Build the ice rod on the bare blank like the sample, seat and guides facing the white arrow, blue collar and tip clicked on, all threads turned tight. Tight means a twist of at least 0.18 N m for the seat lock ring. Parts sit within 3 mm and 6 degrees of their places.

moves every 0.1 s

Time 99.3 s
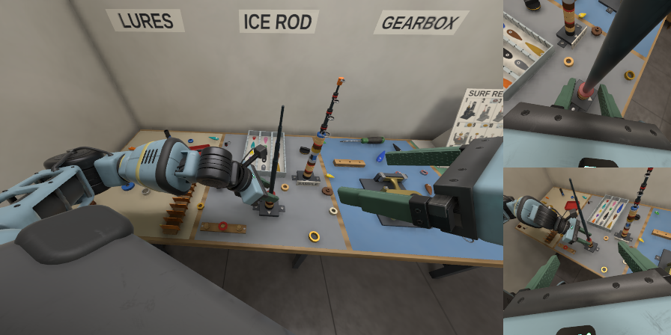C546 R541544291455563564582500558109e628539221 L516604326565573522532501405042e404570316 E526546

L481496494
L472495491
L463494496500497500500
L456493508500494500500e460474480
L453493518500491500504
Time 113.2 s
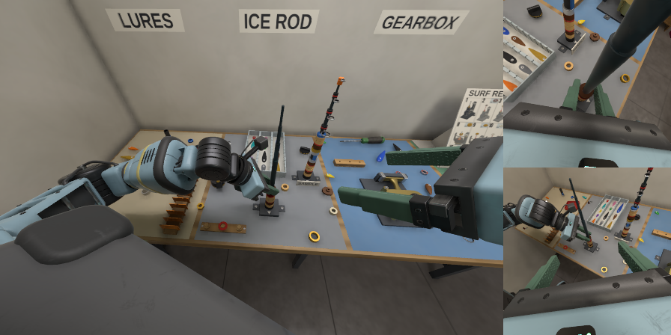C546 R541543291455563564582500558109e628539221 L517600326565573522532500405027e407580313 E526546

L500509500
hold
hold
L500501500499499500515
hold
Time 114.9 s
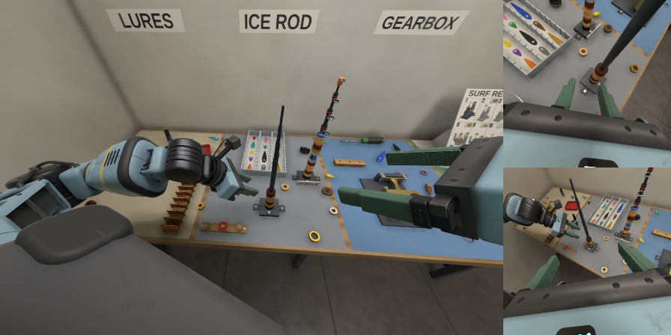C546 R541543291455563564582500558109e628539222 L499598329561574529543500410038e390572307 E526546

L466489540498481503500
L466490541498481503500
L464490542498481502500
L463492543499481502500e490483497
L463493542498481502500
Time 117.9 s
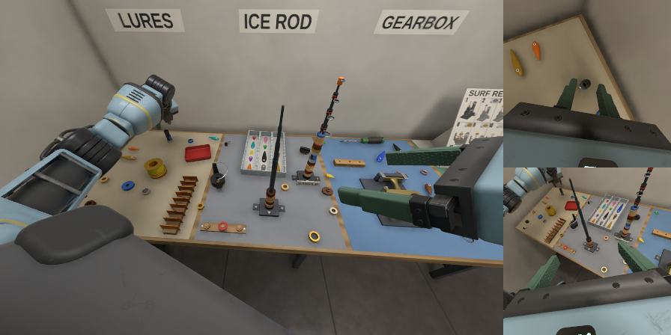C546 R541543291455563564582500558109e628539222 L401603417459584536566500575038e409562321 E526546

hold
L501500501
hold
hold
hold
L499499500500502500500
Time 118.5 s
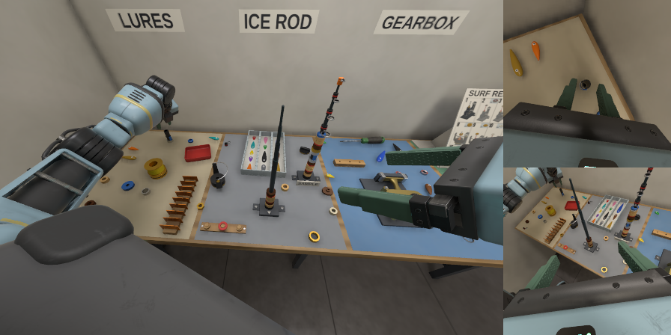C546 R541543291455563564582500558109e628539222 L401603417459584536566500575038e410562322 E526546

L498498499500505500500
L497496499500510500500
L497495499500514500500
L496495499500517500500
L497496500500518500500e478497490
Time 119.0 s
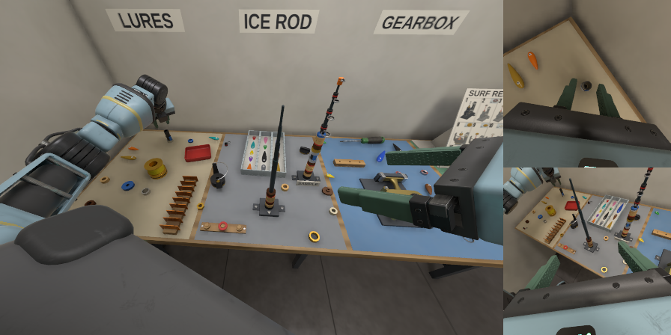C546 R541543291455563564582500558109e628539221 L400601416465584542577500563038e402562318 E526546

L498497500500518500500
L499498499500518499500
L499499499500518499500
L499499499500518500500
L500499499500518500500
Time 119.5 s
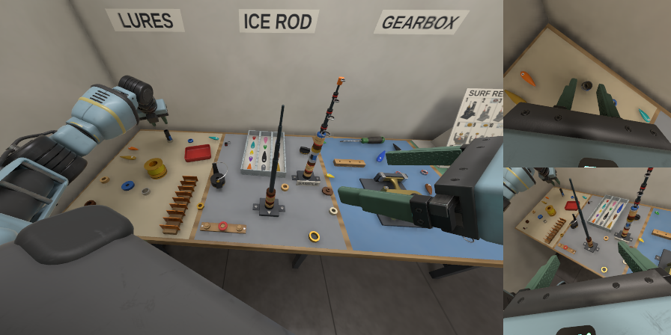C546 R541543291455563564582500558109e628539222 L399600416483584551595500531038e392561313 E526546

L500499500500518500500
L500500499500518500500
L500501499500518500500
L500500499500518500500
L500501499500518500500
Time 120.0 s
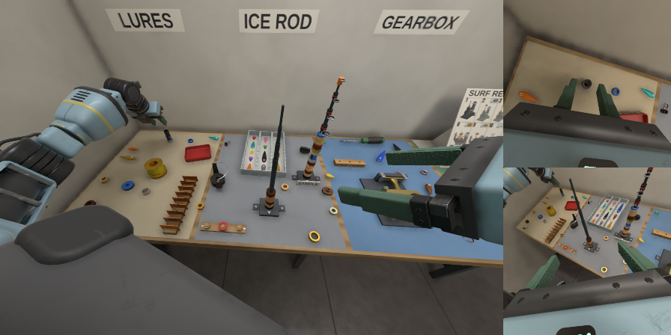C546 R541543291455563564582500558109e628539222 L399600416501584554600500498038e388561310 E526546

L500501499501518500500
L499502499501518500500
L498503500501518500500
L499504501500517500500
L499506501500514500500
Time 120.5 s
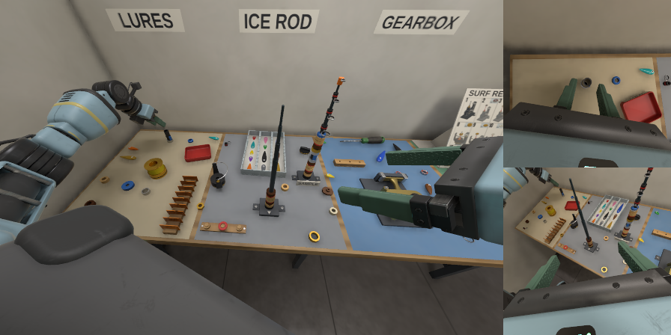C546 R541543291455563564582500558109e628539222 L398601415518584551594500466038e389561311 E526546

L500508502500511500500
L500508502500506500500
L501506502501503500500
L500504501
hold
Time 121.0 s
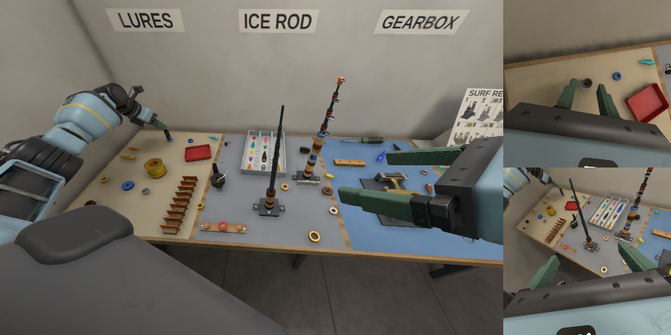C546 R541543291455563564582500558109e628539222 L398605416524584549589500455038e392561313 E526546

hold
hold
hold
L500502501501499499500
L501504502504499498500
L503509504507500497500
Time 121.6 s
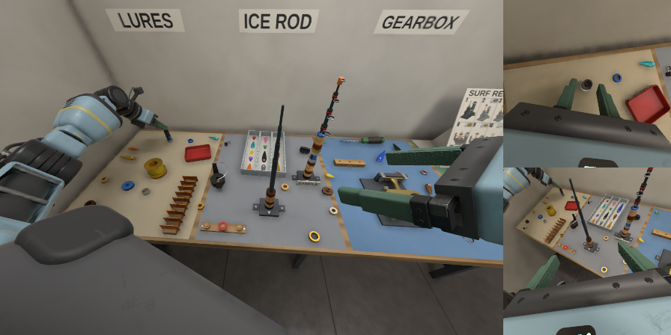C546 R541543291455563564582500558109e628539222 L398606417525581552590500456038e391562312 E526546

L503515506509500496500
L504519507508500495500
L503519506506500496500
L502514504504500498500
L502508502
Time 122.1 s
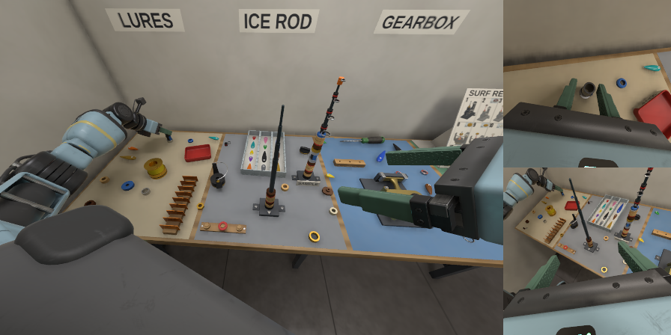C546 R541543291455563564582500558109e628539221 L400614419530573561590500456038e391569310 E526546

L501504501
hold
hold
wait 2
L500500500500500500478
hold
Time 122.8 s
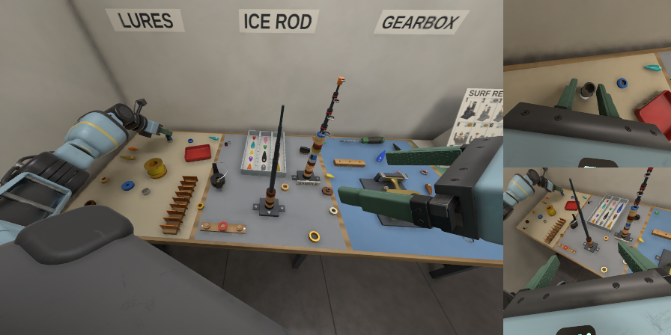C546 R541543291455563564582500558109e628539222 L400615420530573561590500456029e392569310 E526546

hold
hold
hold
L500500500500500500496
L500496500
L500489499
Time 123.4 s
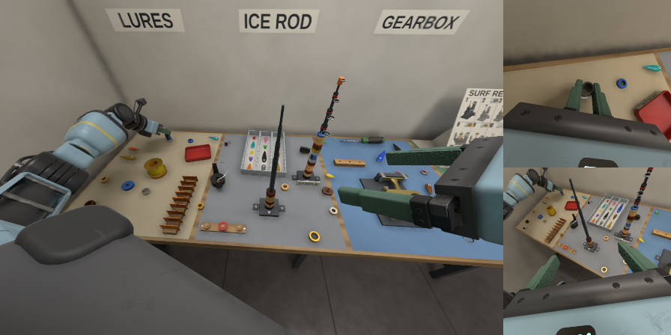C546 R541543291455563564582500558109e628539221 L400614420530573561590500456019e392569310 E526546

L504479496500502500500e489490495
L512469489500505500500
L522465481500509500500
L531468474500513500500
L537472471500515500500
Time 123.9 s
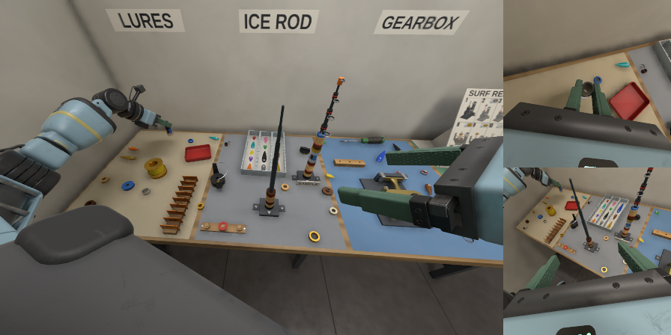C546 R541543291455563564582500558109e628539222 L411598411538573556582501443019e383563305 E526546

L539474470500516500500
L540475469500517500500
L540475469500516500500
L541473470500516500500e495491497
L539473471500515500500e498492500
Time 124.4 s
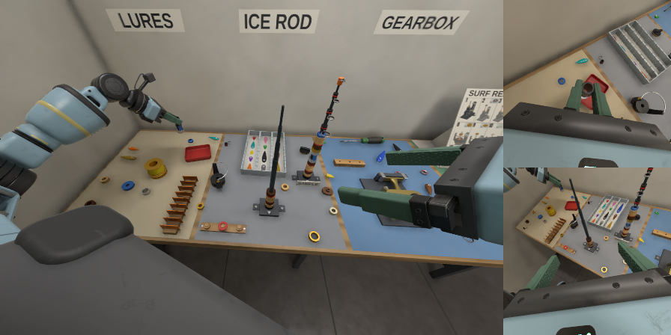C546 R541543291455563564582500558109e628539222 L432585395552573543563501422019e377559301 E526546

L539473471500514499500e500494502
L538473471499513499500
L538472471499513500500
L538471471500512500500
L537471471500511500500
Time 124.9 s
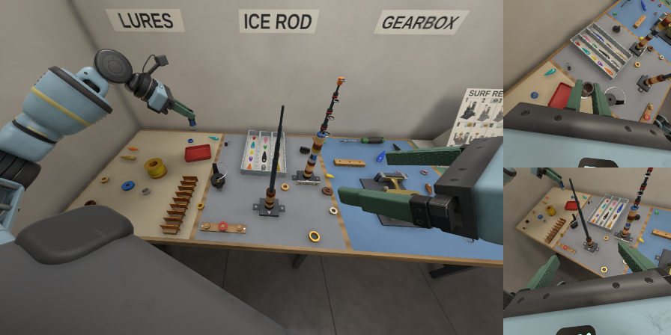C546 R541543291455563564582500558109e628539222 L453570380561573530544500410019e379557303 E526546

L536470472500510500500
L536470472500510500500
L536470472500509500500
L536471472500509500500
L535471471500508500500
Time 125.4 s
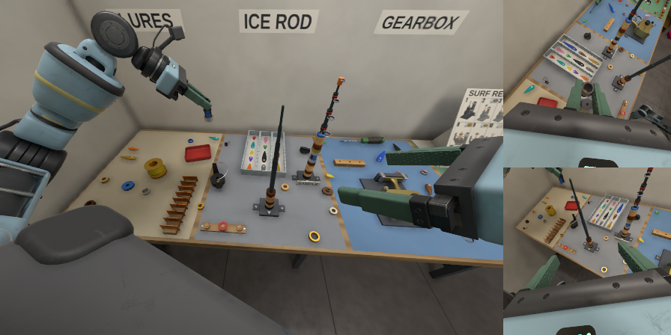C546 R541543291455563564582500558109e628539222 L472554365565574519528500404019e388557311 E526546

L534471471500508500500
L534470471500507500500e526491518
L535470471500507500500e528489518
L535471471500507500500e529486517
L535471471500506500500
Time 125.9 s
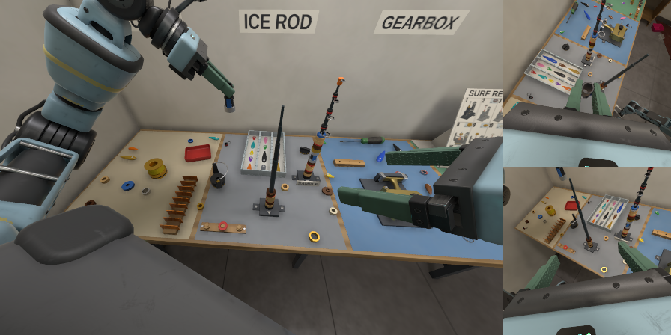C546 R541544291455563564582500558109e628539222 L491538349567574511515501401019e402552321 E526546

L534471470500506499500
L534472470500506500500
L534473470500505500500
L534474470500504500500
L532477471500504500500
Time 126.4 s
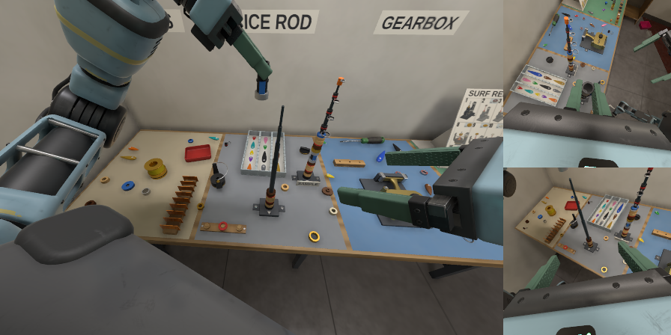C546 R541544291455563564582500558109e628539222 L509523333568574504506501400019e421542327 E526546

L527483475499504500500
L521492482499503499500
L512500490
L504504496
hold
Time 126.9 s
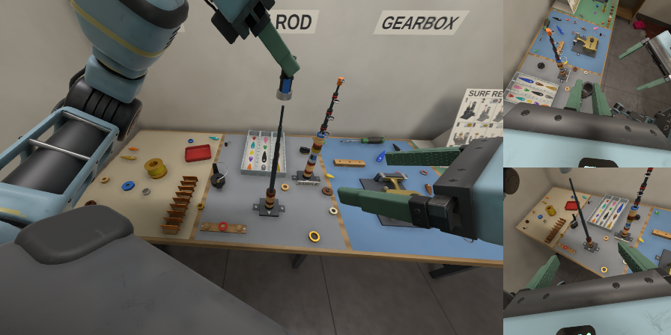C546 R541544291455563564582500558109e628539222 L517521326568573501503500400019e430539329 E526546

L500502500
hold
hold
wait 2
L500502501
L501505501
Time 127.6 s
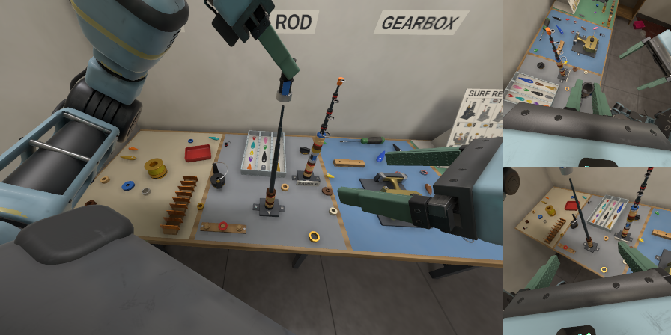C546 R541544291455563564582500558109e628539222 L517522326568573501503500400019e430539329 E526546

L501509500499500500500
L500513500
L499523500
L499533501
L500540501
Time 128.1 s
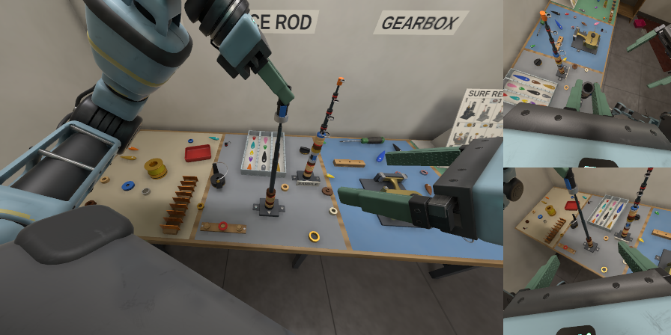C546 R541544291455563564582500558109e628539222 L517534326568573501503499400019e426547328 E526546

L500543500e483526495
L500543499e482525494
L499540500
L500532500
L500523500
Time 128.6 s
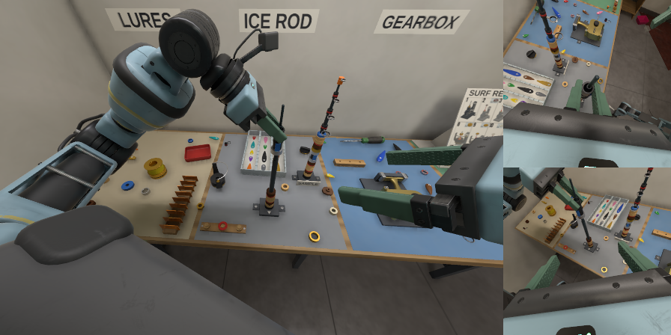C546 R541543291455563564582500558109e628539221 L517554326568573501502499400019e418559325 E526546

L500514500
L500507500
L500502500
hold
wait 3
L500501500
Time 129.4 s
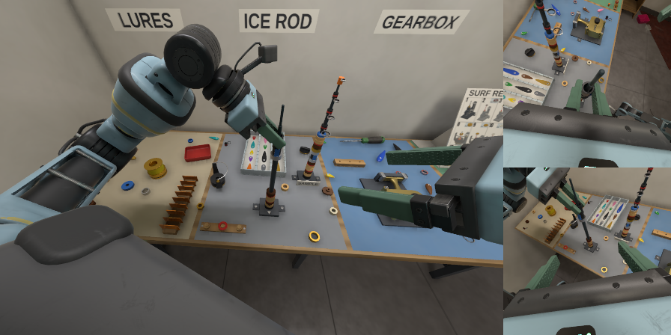C546 R541543291455563564582500558109e628539222 L517557326568573501502499400019e417561324 E526546

L500503500499500499500
L500506500
L500509500
L500517500
L500526500
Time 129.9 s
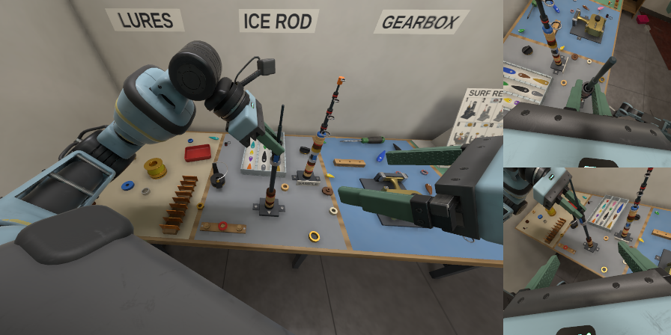C546 R541543291455563564582500558109e628539222 L517563326569573500502498400019e415564323 E526546

L500537500
L500544500
L500545500
L499542500
L499534500
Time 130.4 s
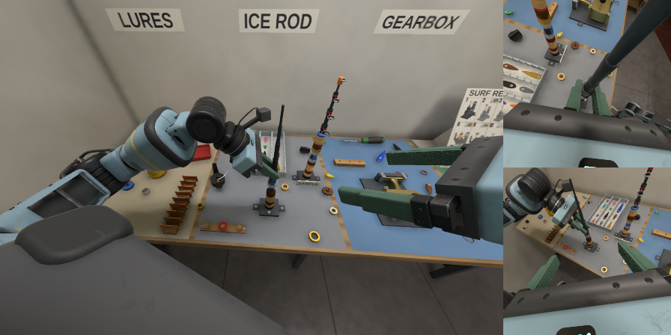C546 R541543291455563564582500558109e628539222 L517585326569573500502498400019e410575317 E526546

L500525500
L500514501
L500507501
L500503500
hold
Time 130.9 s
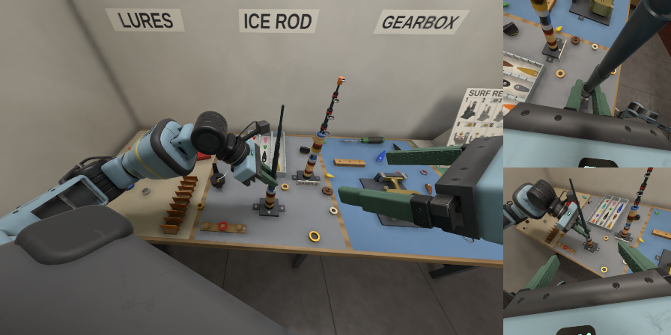C546 R541543291455563564582500558109e628539222 L517590326569573500502498400019e408578315 E526546

hold
L500501500500500500515
hold
hold
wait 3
L496499500
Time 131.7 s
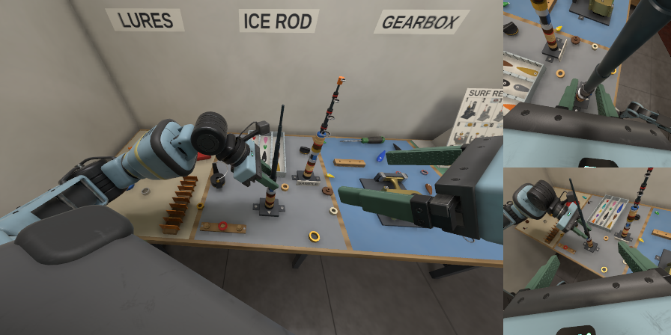C546 R541543291455563564582500558109e628539222 L517591326569573500502498400034e408578315 E526546

L490498500501500500500
L481496500502500500500
L472495500
L464497501
L457501503500499502500e456479481
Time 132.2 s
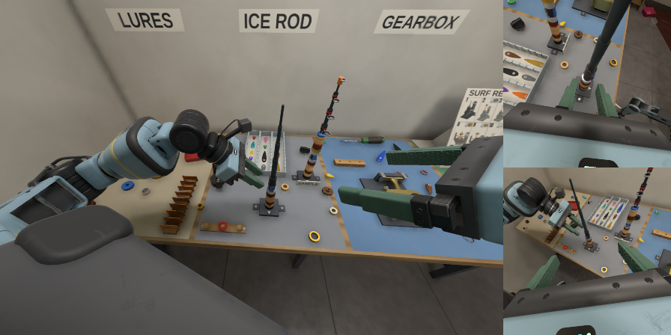C546 R541543291455563564582500558109e628539222 L505589326569572502503500400034e396574310 E526546

L452504504500497503511e454472477
L449507505499496504500
L448509505499495504500
L447510505499494504500
L447510504500493504500
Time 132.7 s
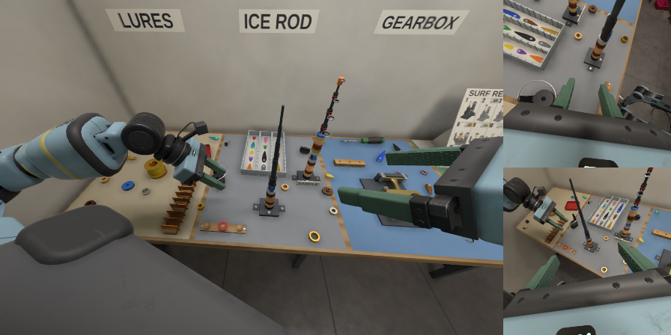C546 R541543291455563564582500558109e628539221 L477593329563577507511500401045e372555295 E526546

L448510503500492504500
L448510503499491503500
L448510503499490503500e489440467
L447510504499489503500
L448510504499489503500
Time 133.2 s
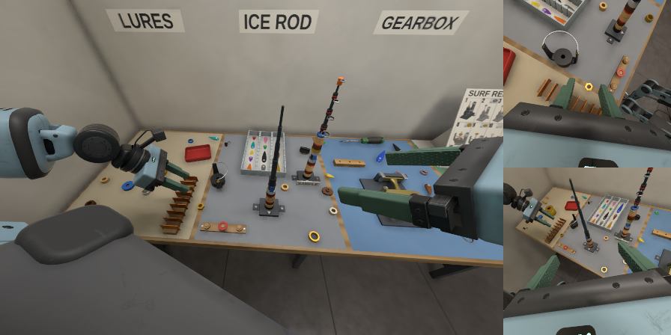C546 R541544291455563564582500558109e628539222 L450598330557581516527500404045e362523278 E526546

L447510505499489502500
L448510507499490502500
L448510508499490502500
L449511509499491502500
L450512511500491501500
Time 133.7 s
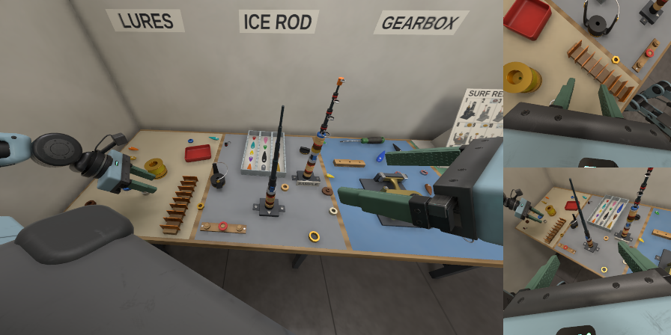C546 R541544291455563564582500558109e628539221 L421604334550583525545500411045e360515265 E526546

L452513513500492501500
L458514513499493501500
L469514511499495501500
L481512508500497501500
L491509505500498501500
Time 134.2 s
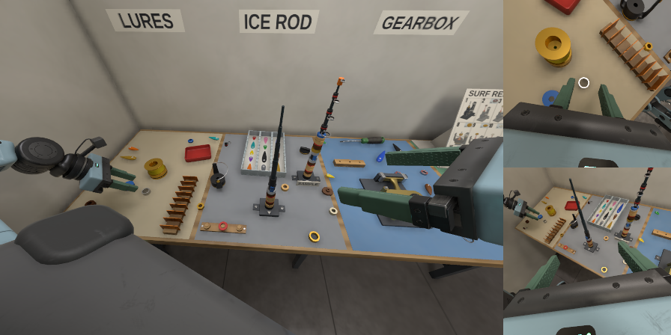C546 R541544291455563564582500558109e628539221 L402611340546584530555500416045e359520263 E526546

L497506502
hold
hold
hold
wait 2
L502502501501500498500
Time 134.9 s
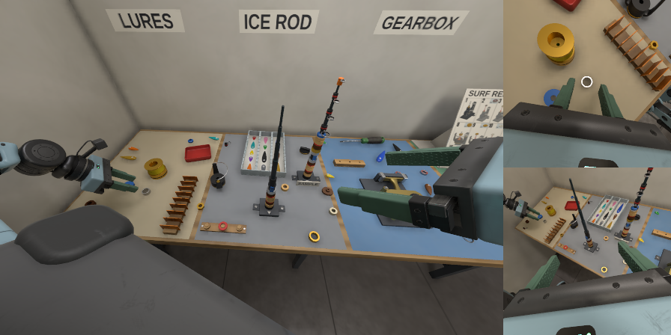C546 R541544291455563564582500558109e628539222 L401612340545584530555500417045e358521263 E526546

L504506502503500496500
L506511504505500493500
L508516505506500492500
L508519505505500492500
L507520504504500494500
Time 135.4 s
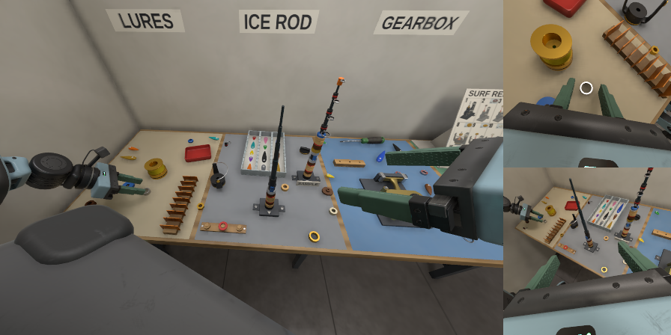C546 R541544291455563564582500558109e628539221 L404619342554576536555500417045e357530264 E526546

L504515502
L503509501e499510500
L501503501500500500500e499507498
L500501500e500503500
hold
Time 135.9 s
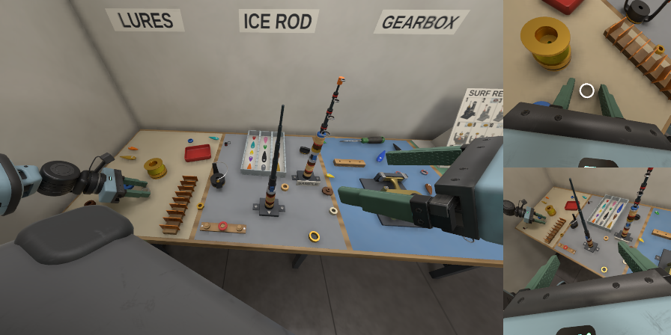C546 R541543291455563564582500558109e628539222 L406623342557573538555500417045e356535264 E526546

L500500500500500500478
hold
hold
hold
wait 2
L500499500500500500496
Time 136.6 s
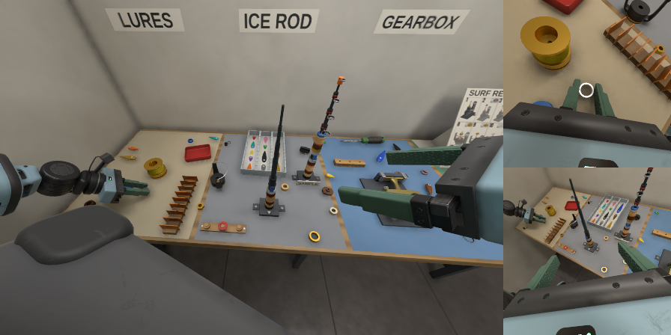C546 R541543291455563564582500558109e628539222 L406623342557573538555500417026e356534264 E526546

L500493500
L501485500
L509474500500501500500
L519466501500503500500
L530464503500506500500
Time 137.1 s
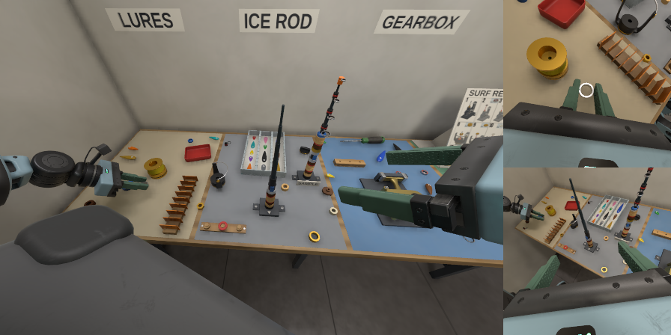C546 R541543291455563564582500558109e628539222 L409613343557573537554501416026e356530262 E526546

L538466504500507500500
L542468504500507500500
L543469503500507500500
L543469501500506500500
L543469500500505499500
